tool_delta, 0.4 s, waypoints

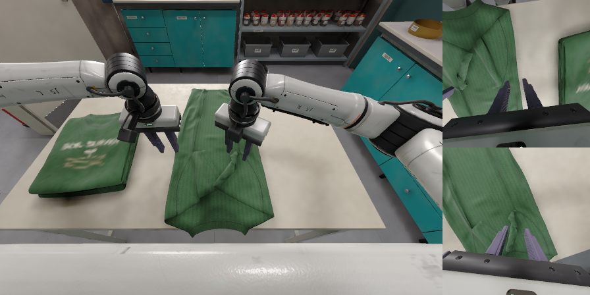R 52 431 284, 1 100 7, 86 2 -51, 46. L -167 419 293, 0 100 10, -100 1 -4, 35. Base. Head 0 55. Camera 1325, 0 82 57, 100 0 0

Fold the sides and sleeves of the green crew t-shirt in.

R433505501497492508504 L566513496499511495500
